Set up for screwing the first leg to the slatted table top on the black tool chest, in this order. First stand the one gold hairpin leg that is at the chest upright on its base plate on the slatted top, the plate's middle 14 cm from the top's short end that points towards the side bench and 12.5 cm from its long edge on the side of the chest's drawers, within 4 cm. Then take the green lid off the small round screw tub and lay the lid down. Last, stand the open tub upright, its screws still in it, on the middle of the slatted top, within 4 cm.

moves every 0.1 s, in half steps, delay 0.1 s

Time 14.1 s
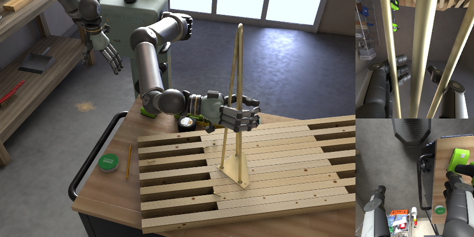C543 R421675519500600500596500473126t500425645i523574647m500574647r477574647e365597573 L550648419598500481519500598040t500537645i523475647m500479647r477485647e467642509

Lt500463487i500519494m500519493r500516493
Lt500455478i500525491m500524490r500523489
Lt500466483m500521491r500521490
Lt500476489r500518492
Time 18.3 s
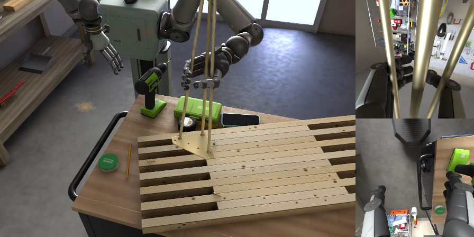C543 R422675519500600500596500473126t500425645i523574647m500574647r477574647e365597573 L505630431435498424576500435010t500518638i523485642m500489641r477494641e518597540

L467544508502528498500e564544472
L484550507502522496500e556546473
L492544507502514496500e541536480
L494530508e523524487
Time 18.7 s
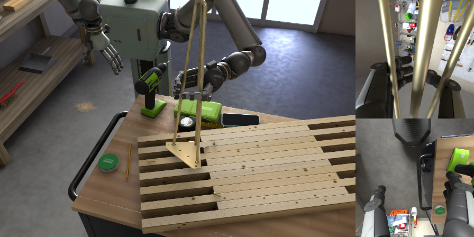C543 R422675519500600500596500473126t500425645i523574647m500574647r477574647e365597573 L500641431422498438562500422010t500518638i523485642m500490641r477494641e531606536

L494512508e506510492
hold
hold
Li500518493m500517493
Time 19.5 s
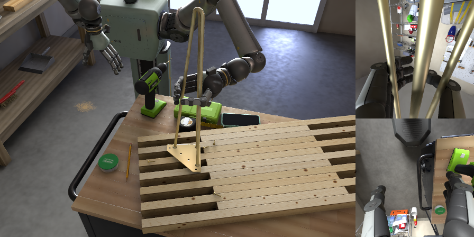C543 R422675519500600500596500473126t500425645i523574647m500574647r477574647e365597573 L499645432421499439561500421009t500518638i523486641m500490641r477494641e535608535

L488496505
L488498503
L490500503
L494502504
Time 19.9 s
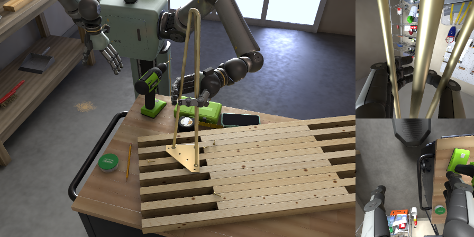C543 R422675519500600500596500473126t500425645i523574647m500574647r477574647e365597573 L497646431421500439561500421009t500518638i523486641m500490641r477494641e533608534

L496504506
L498506506
L498494504
hold
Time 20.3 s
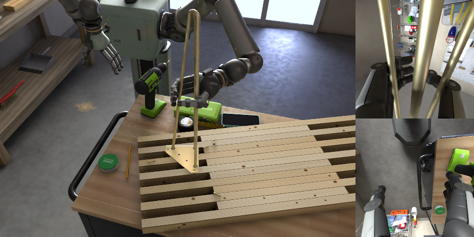C543 R422675519500600500596500473126t500425645i523574647m500574647r477574647e365597573 L497647432421500439561500421009t500518638i523486641m500490641r477494641e533608534

L496492502
hold
hold
hold
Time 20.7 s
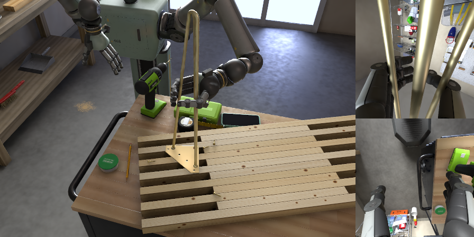C543 R421675519500600500596500473126t500425645i523574647m500574647r477574647e365597573 L497647431421501439561500421009t500518638i523487640m500490640r477494641e533608534

L498496506500500500500t500483496i500513495m500515495r500511496
Lt500486498i500509498m500512497r500508498
Lt500505509i500484509m500495506r500484510
L496496504500500498500t500530512i500445508m500469510r500444510
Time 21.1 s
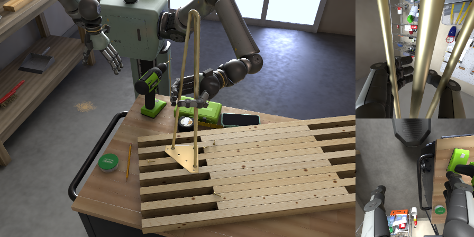C543 R422675519500600500596500473126t500425645i523574647m500574647r477574647e365597573 L497647432421499439561500421012t500519640i523485641m500489642r477493642e533608534

Lt500549506i500424493m500446506r500423496
Lt500544500i500437485m500455501r500430483
Lt500531495i500466485m500469496r500453478
Li500486491m500482496
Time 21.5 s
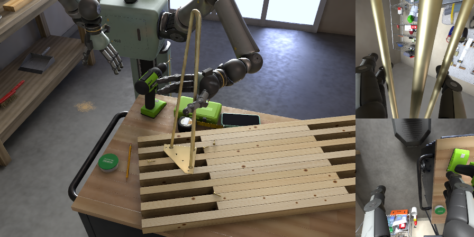C543 R422675519500600500596500473126t500425645i523574647m500574647r477574647e365597573 L496646432421500439561500421107t500564649i523412640m500439650r477415642e533608534

Lt500509497i500490493m500490497r500488491
Lr500495496
Li500494495r500497498
hold
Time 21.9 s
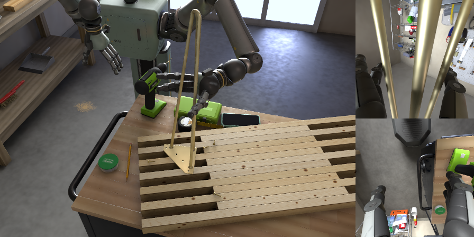C543 R422675519500600500596500473126t500425645i523574647m500574647r477574647e365597573 L496646432421500439561500421126t500575645i523400631m500427647r477399630e533608534

Li500498498
hold
L505496508
L521494521
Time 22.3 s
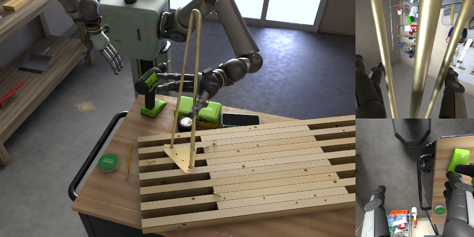C543 R422675519500600500596500473126t500425645i523574647m500574647r477574647e365597573 L497646432421500439561500421126t500576645i523398629m500426647r477397629e533608534

L542492537e542500531
L565490554498500496500e571502556
L580490569495500490500e566498564
L583494579491500481500e538488558
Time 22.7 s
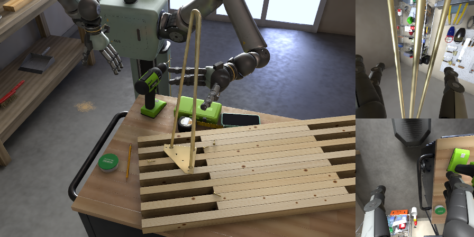C543 R422675519500600500596500473126t500425645i523574647m500574647r477574647e365597573 L508645440421501439561497421126t500576645i523398629m500426647r477397629e541608541

L569502576489500475500e521482553
L544514567486500467500e499476542
L522526559484498459500
L499536552485496457500
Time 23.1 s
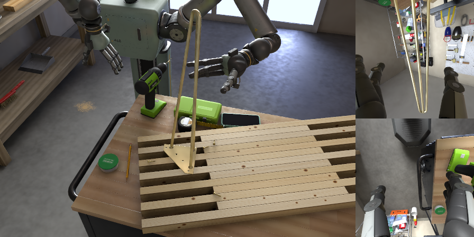C543 R422675519500600500596500473126t500425645i523574647m500574647r477574647e365597573 L522648456423512437560477423126t500576645i523398629m500426647r477397629e546603554

L481546547485496453500t500497500m500503500
L467554542485498451500t500493500m500507500
L458558539487500451500t500491500m500509500
L450560535489502453500t500490500m500510500
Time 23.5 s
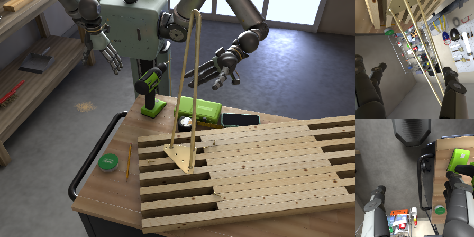C543 R421675519500600500596500473126t500425645i523574647m500574647r477574647e365597573 L517659465432530433549449429122t500571646i523398629m500432647r477397629e531594556

L442560533491504451500t500490500m500510500
L438558530491508451500t500492500m500511500e396484492
L436554528491512453500t500493499m500504500e404492492
L436552524493518455500t500494499m500504500e405500488
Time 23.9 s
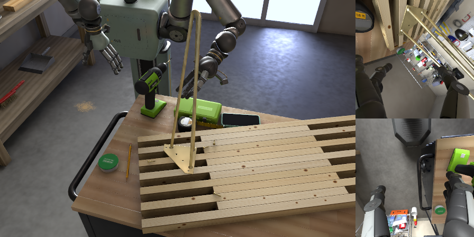C543 R421675519500600500596500473126t500425645i523574647m500574647r477574647e365597573 L505673471444548432524431432099t500561646i523398629m500444647r477397629e509588554

L437546520491522457500t500494499m500503500e411506488
L439536514488526461500t500496501i500502501m500516500r500501501
L441528512488530465500t500503500i500499500m500500499r500500499
L445518509488534469500t500501500m500499500
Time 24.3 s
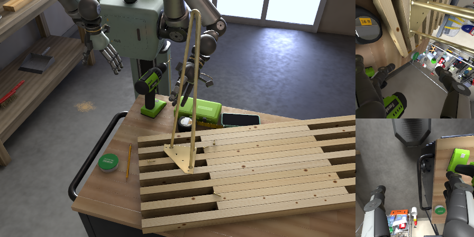C543 R421675519500600500596500473126t500425645i523574647m500574647r477574647e365597573 L492684475449559437489424437085t500555645i523399630m500452647r477398630e490589552

L452510505486536471500t500498500m500498500r500499499
L454504501484540475500t500497499m500498500r500496496
L456500497483540479500r500496496
L460496494481540481500
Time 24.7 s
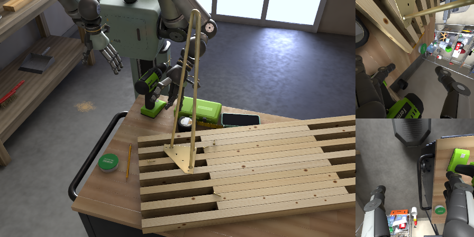C543 R421675519500600500596500473126t500425645i523574647m500574647r477574647e365597573 L481686475446564446456423453088t500555645i523397629m500449647r477400631e480591551

L460492492481540481500r500498498e495506490
L461490488481542481500
L463490484481542483500
L463490480481542483500
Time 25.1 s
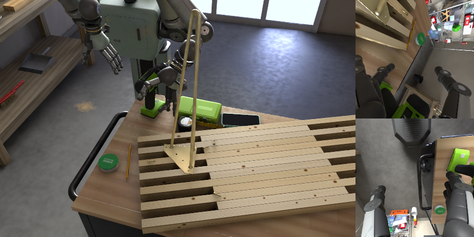C543 R421675519500600500596500473126t500425645i523574647m500574647r477574647e365597573 L472685472440566454435427481088t500554645i523397629m500448647r477400632e478593549

L461490476479542483500
L460492471479542481500
L458494467481540479500e503510484
L456496463481538479500e507508484
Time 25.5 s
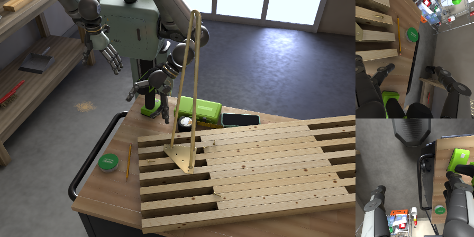C543 R421675519500600500596500473126t500425645i523574647m500574647r477574647e365597573 L464684466437569465424437514088t500554645i523397629m500448647r477400632e475596544

L457498457481538477500e491518475
L457504453482538475500e476528466
L453510449484538473500e472536464
L453512445484534471500
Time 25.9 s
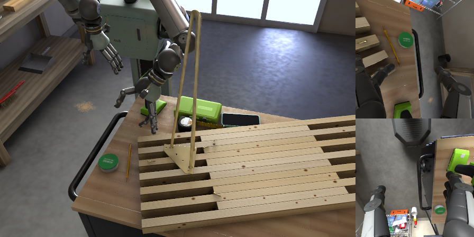C543 R422675519500600500596500473126t500425645i523574647m500574647r477574647e365597573 L454685456441576474422455544088t500554645i523397629m500448647r477401632e474599539

L453514443486534471500
L455518443486536469500
L459524445488536469500
L461528448490538469500
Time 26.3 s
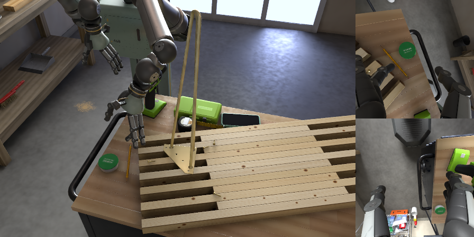C543 R421675519500600500596500473126t500425645i523574647m500574647r477574647e365597573 L444689444453586480430478568088t500554645i523397629m500448647r477401632e468609531

L467532456492538471500
L472542464492538473500
L480550473493534478500
L487558485495528484500
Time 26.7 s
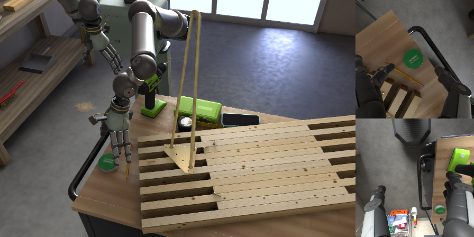C543 R421675519500600500596500473126t500425645i523574647m500574647r477574647e365597573 L438698434468594487450495587088t500554645i523397629m500448647r477401632e467622520

L494558496497520490500
L498550502
L500532502498502498500
L500514502
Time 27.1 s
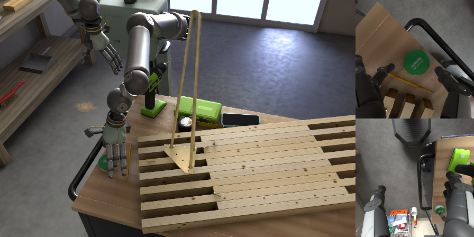C543 R421675519500600500596500473126t500425645i523574647m500574647r477574647e365597573 L437710432473596489461499592088t500554645i523397629m500448647r477401632e465631515

L500502504
hold
hold
L500500502
L498504502
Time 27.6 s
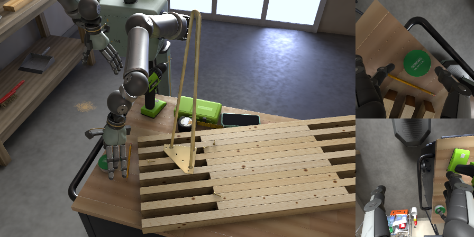C543 R421675519500600500596500473126t500425645i523574647m500574647r477574647e365597573 L437711432473596489461500592088t500554645i523397629m500448647r477401632e464632515

L498508504
L498510504
L498510504
L496508504
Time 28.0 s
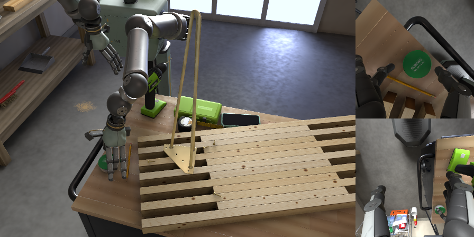C543 R421675519500600500596500473126t500425645i523574647m500574647r477574647e365597573 L436713432473596489461500592088t500554645i523397629m500448647r477401632e463633515

L498508502
L500508502
L500510502
L500510504
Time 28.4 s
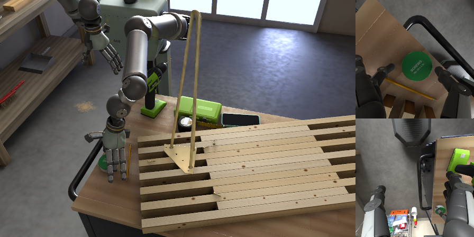C543 R421675519500600500596500473126t500425645i523574647m500574647r477574647e365597573 L436715432473596489461500592088t500554645i523397629m500448647r477401632e463634514

L500510504
L500510504
L500510504e496518492
L500508504
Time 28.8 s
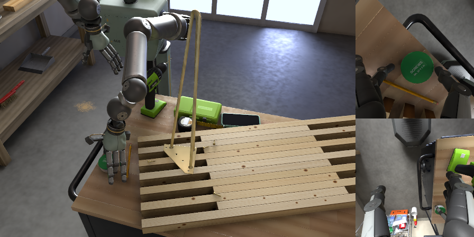C543 R421675519500600500596500473126t500425645i523574647m500574647r477574647e365597573 L436718432473596489461500592088t500554645i523397629m500448647r477401632e462636514

L500508502
L500510504
L502510504
L500498504
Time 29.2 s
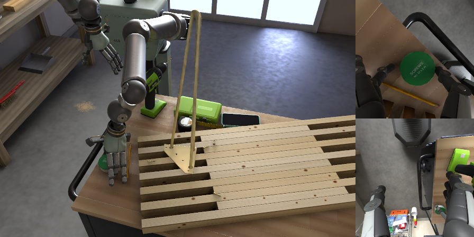C543 R421675519500600500596500473126t500425645i523574647m500574647r477574647e365597573 L436720432473596488461500592088t500554645i523397629m500448646r477401632e461637514

hold
L502498500
hold
hold
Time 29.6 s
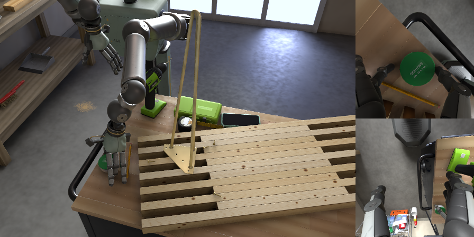C543 R421675519500600500596500473126t500425645i523574647m500574647r477574647e365597573 L435720432473596489461500592088t500554645i523397629m500448646r477401632e461637514

hold
L500490504t500497500m500504500
L500482504t500493500m500507500
L500484504t500490500m500510500
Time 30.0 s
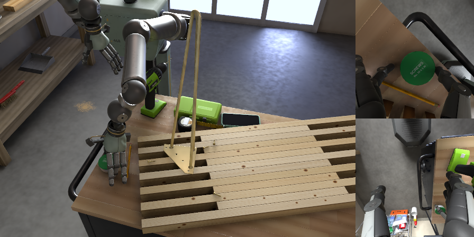C543 R421675519500600500596500473126t500425645i523574647m500574647r477574647e365597573 L436719432473596489461500592087t500554645i523397629m500448646r477401632e461637514

Lt500490500m500511500
Lt500492500m500512500
Lt500494500m500512500
Lt500503501i500501501m500504500
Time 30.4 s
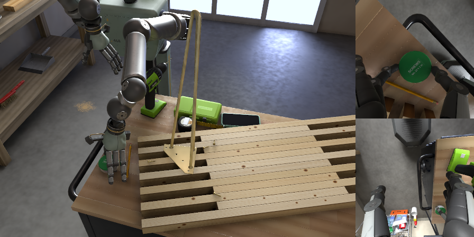C543 R421675519500600500596500473126t500425645i523574647m500574647r477574647e365597573 L436717432473596489461500592068t500545645i523397629m500459647r477401632e461636514

Lt500496500i500505504m500512498r500500499
Lt500489499i500506505m500521496r500503502
Lt500486499i500506505m500521496r500505504
Lt500482498i500506505m500523495r500505504
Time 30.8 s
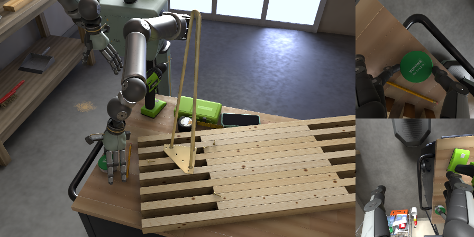C543 R421675519500600500596500473126t500425645i523574647m500574647r477574647e365597573 L436717432473596489461500592066t500546645i523401632m500463646r477404635e461636514

Lt500482498i500506505m500523495r500503502
Lt500482498i500507505r500502501
Li500507504m500524495r500502501
Li500507504r500504502
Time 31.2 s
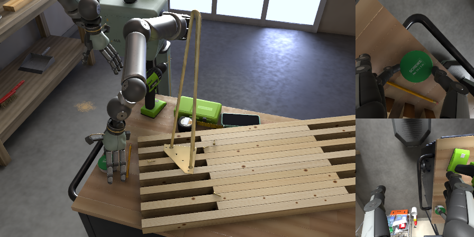C543 R421675519500600500596500473126t500425645i523574647m500574647r477574647e365597573 L436717432473596489461500592064t500545645i523407637m500463646r477410639e461636514

Li500507504r500505503
L500498502i500507504r500505503
Li500507504r500505503
hold
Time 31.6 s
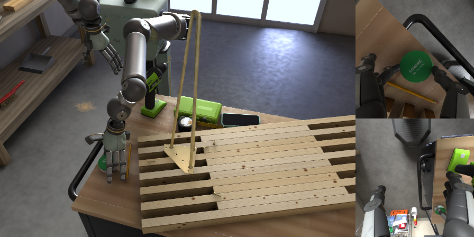C543 R421675519500600500596500473126t500425645i523574647m500574647r477574647e365597573 L436717432473596489461500592064t500545645i523416642m500463646r477415642e461636514

hold
Ri500502499r500502499
Ri500510496r500510496
Ri500517491r500517491
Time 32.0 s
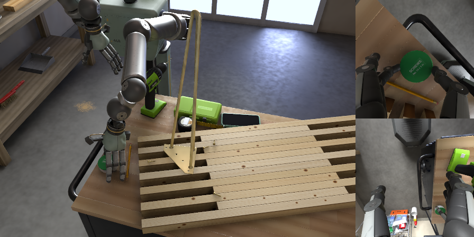C543 R421675519500600500596500473126t500425645i523574647m500574647r477574647e365597573 L436717432473596489461500592064t500545645i523421645m500463646r477418644e461636514

Ri500516492r500516492
Ri500516490r500516490
Ri500513491r500513491
hold
